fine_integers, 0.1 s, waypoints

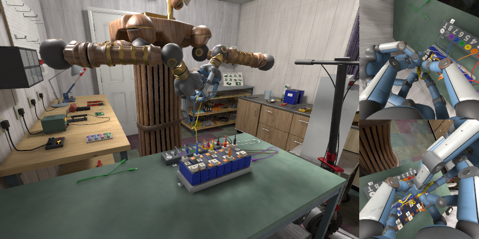R 461 -167 339, -16 68 -71, 98 22 -1, 6, tips 0 -13 162, 116 0 177, 0 13 161, -115 0 177. L 457 -153 362, 17 -69 -71, -80 32 -50, 30, tips 0 25 179, 25 0 179, 0 -25 179, -25 0 179. Base. Camera 1030 -773 529, -71 62 -33, 65 76 1
46066,-16678,33948,-15353,-19175,-6243,620,0,-1275,16179,11563,-6,17670,15,1304,16146,-11506,-27,17718,45707,-15337,36159,13298,-23834,10852,3040,0,2495,17885,2512,14,17873,-28,-2505,17852,-2478,10,17870,0,0,0

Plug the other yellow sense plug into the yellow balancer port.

46073,-16768,33920,-15338,-19089,-6168,0,0,-443,15477,11567,-6,17665,20,-1,15126,-11501,-27,17718,45710,-15301,36121,13364,-23749,10748,3034,0,2493,17889,2566,25,17864,-27,-2548,17874,-2539,27,17908,15,1,2
